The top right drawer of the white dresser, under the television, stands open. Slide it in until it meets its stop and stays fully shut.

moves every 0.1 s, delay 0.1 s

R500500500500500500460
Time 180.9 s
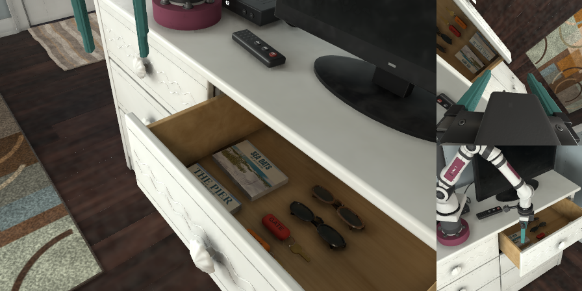C542 R461576390500600500401500514080

R502505493500503499460
R505512483501507497460
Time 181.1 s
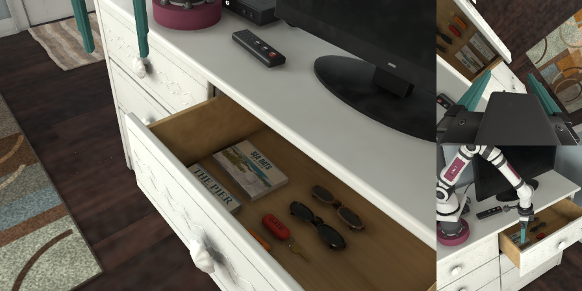C542 R462576389501600500401501516073

R508521473502512495460
R510528465502515493460
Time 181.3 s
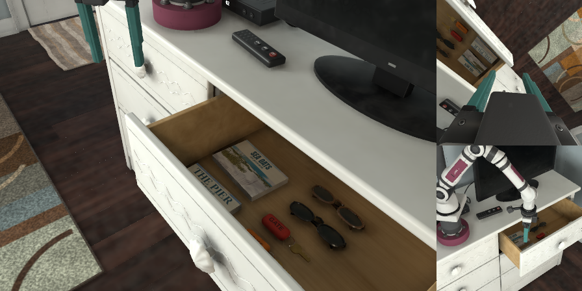C542 R463579385503600501402503521052

R512533461502517493460
R513535460502518493470
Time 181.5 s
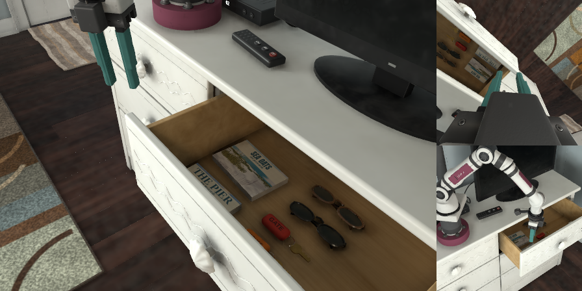C542 R466588375510599504407508536016

R514536462501518492500
R515537463501518492500
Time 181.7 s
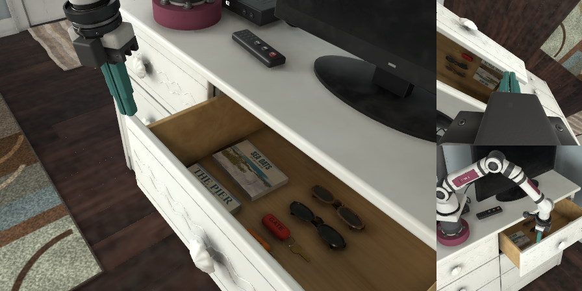C542 R469595367516599504413511548000

R516539466501518492500
R518541469501519492500
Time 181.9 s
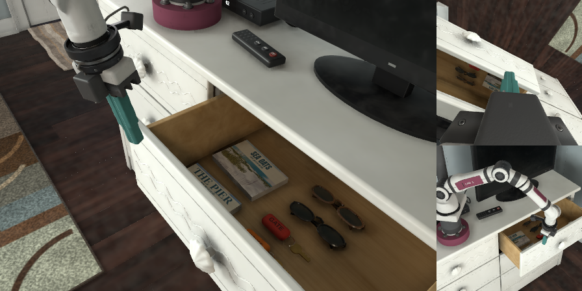C542 R472604360522598504421515559000

R520541475500518493500
R521539482500516494500
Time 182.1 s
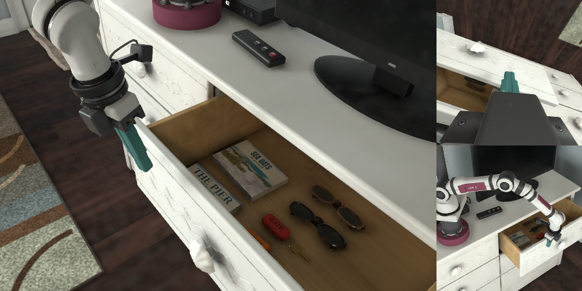C542 R475610356526597503428517568000

R518532488500512495500
R514524493499508496500
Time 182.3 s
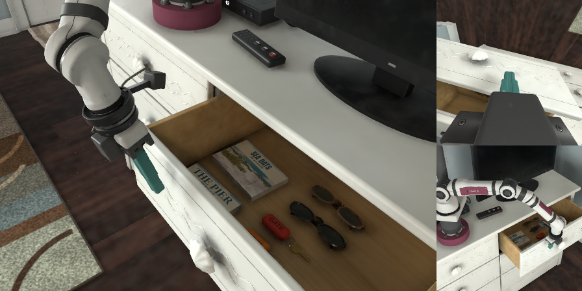C542 R480618352530595502437519575000

R509515497499504498500
hold
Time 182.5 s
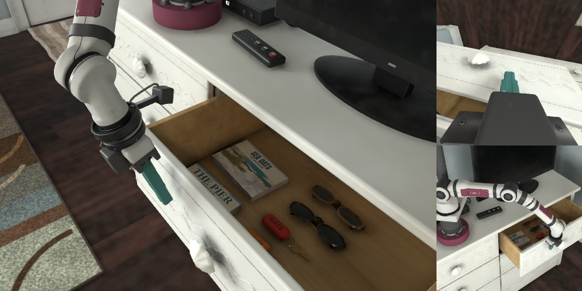C542 R482623351532595500441520578000

hold
R501500500
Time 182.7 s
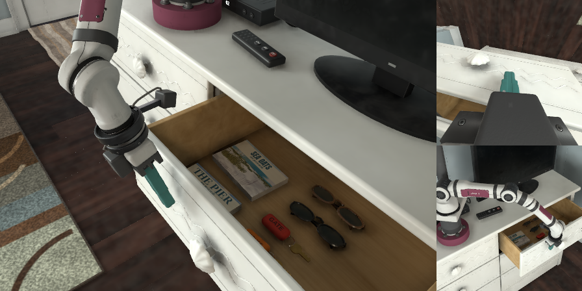C542 R483623351532595500441520578000

R504500502500500499500
R508500506
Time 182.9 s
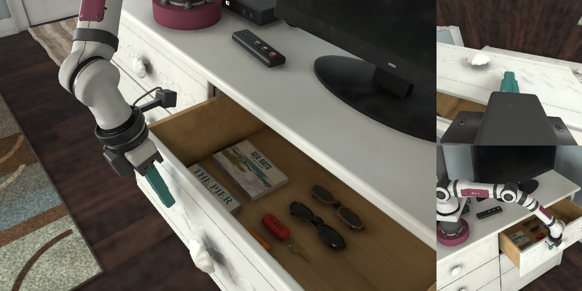C542 R483623352533594500441521578000

R515501512501500498500
R522500516502499497500
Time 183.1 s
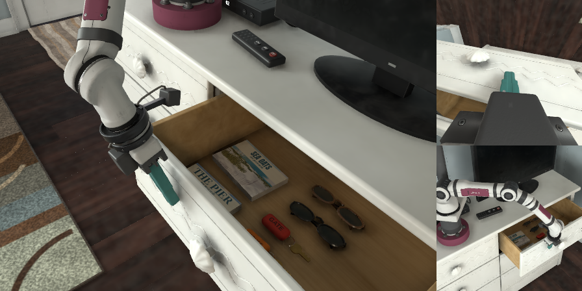C542 R485624353533594500441521578000

R531500523504499495500
R536500527504499495500
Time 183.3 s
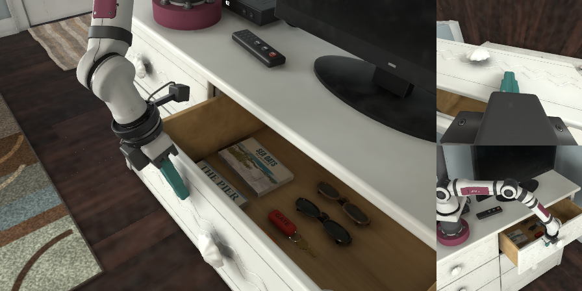C542 R492624358536593502441521578000

R539501530505498494500
R540501531505498494500
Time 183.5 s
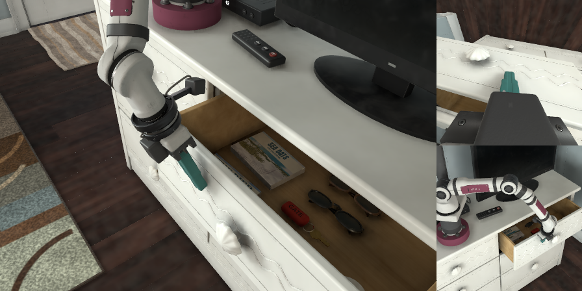C542 R500624364540592505441521578000

R540500530505498494500
R538500529505498495500
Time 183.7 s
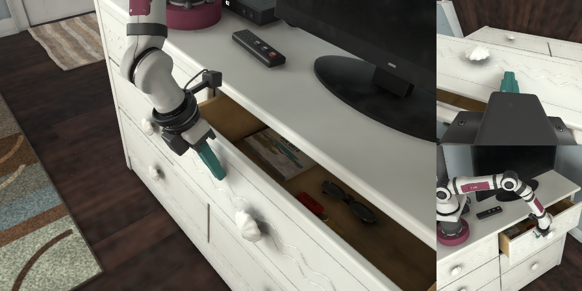C542 R507624369542590507441521578000

R534500526504499495500
R529500522503499495500
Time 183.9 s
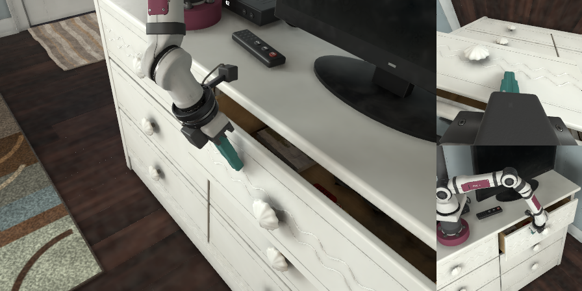C542 R516624376546588511441521578000

R521500516503499496500
R514500511
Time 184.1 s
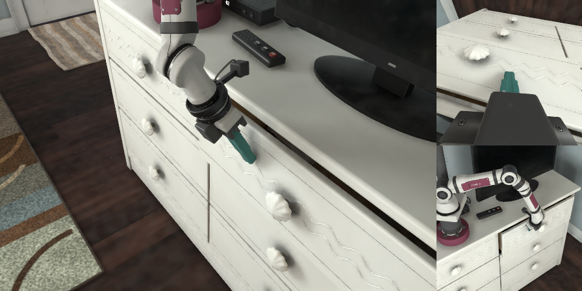C542 R520624379548587512441522578000

R510500508
R507500506
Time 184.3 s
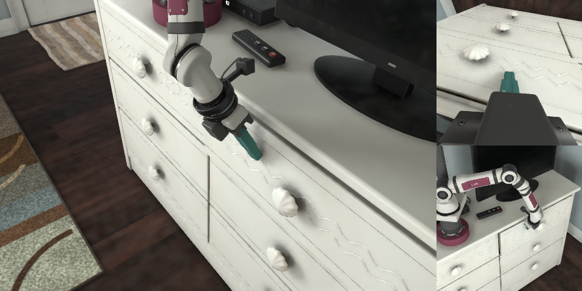C542 R523624381549586513442521578000

R505500504
R504500503
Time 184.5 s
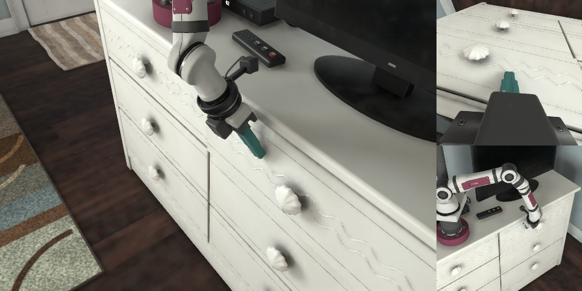C542 R524624382549586513442521578000

hold
R502500501
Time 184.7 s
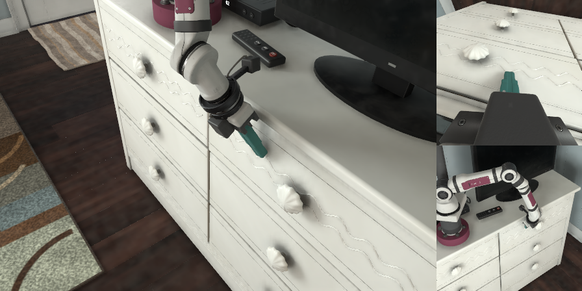C542 R525624383549586513442521578000

hold
R501500501
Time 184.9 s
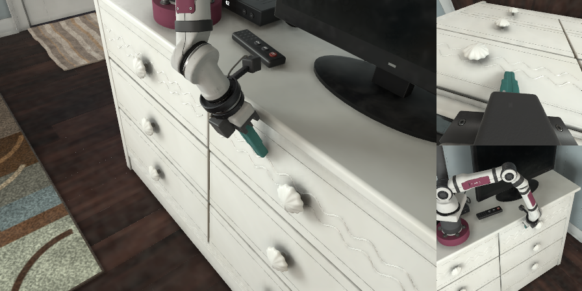C542 R525624383549586513441521578000

R501500501
R502500501
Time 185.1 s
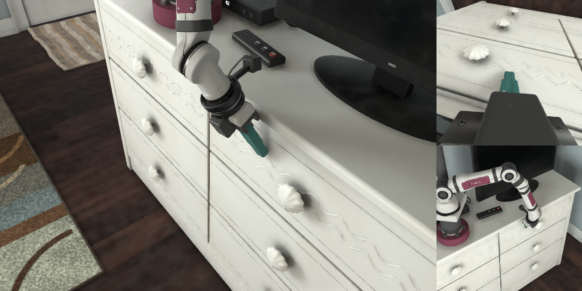C542 R525624383549586513442521578000

R502500501
R503500502
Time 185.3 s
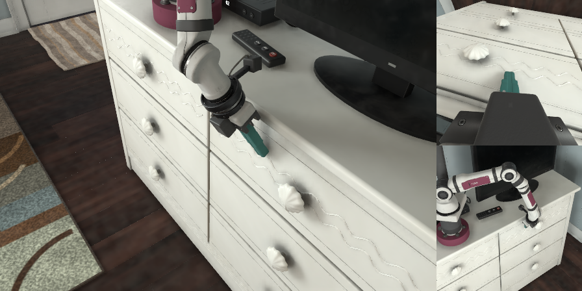C542 R525624383549586513441521578000

hold
hold
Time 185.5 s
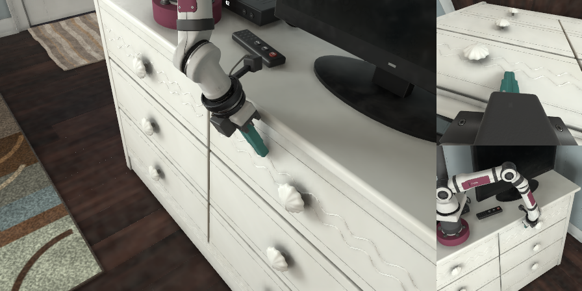C542 R525624383548587513441521578000

R497499497
R489497492501500499540
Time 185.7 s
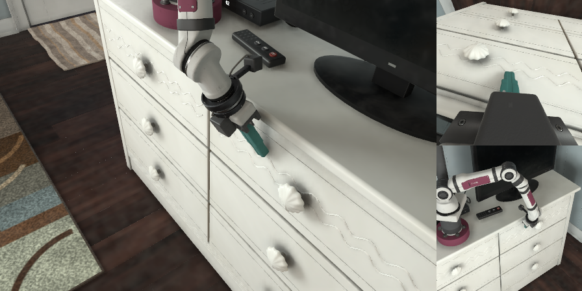C542 R525624383548586513441521578000

R479491484500500499540
R473485479500500499540
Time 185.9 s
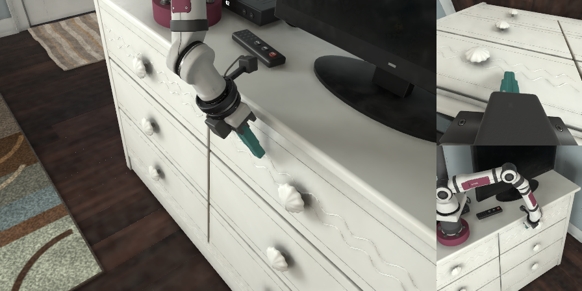C542 R522623381549586513441521578000

R471476478500500500540
R473469479500500500540
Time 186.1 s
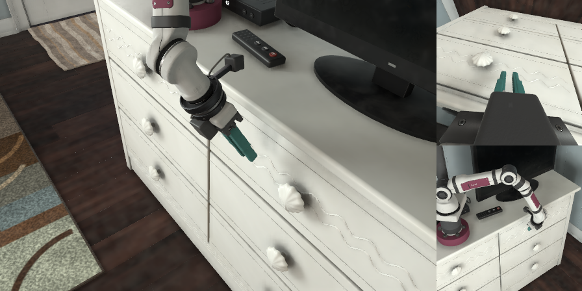C542 R516619376550586513442522578020

R476466482500500500540
R480466484500500500538
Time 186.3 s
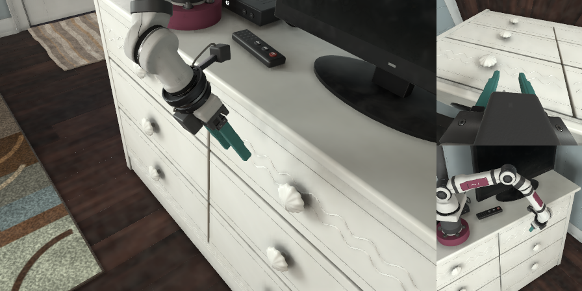C542 R509610371550586513442522578056

R486471489
R491478493
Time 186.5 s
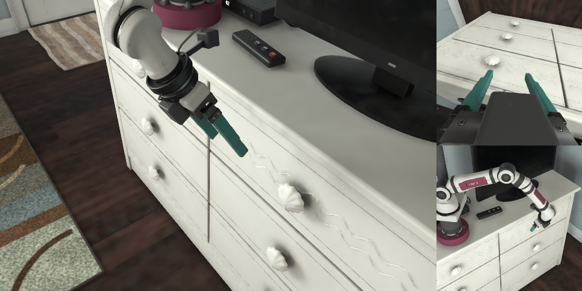C542 R506603368550586513442522578080

R497488497
hold
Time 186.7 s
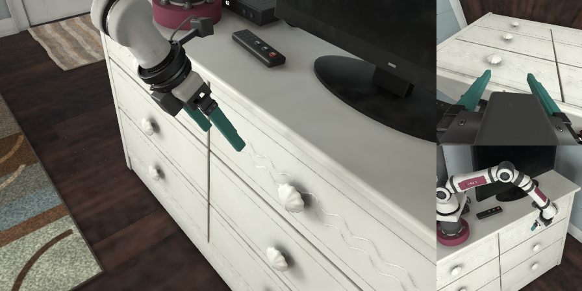C542 R505600368550586513442522578080

R500500500
hold
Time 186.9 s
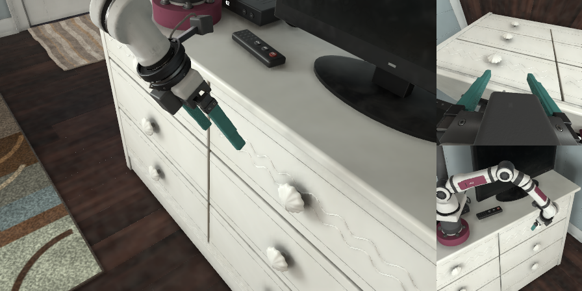C542 R505600368550586513442522578080

hold
hold
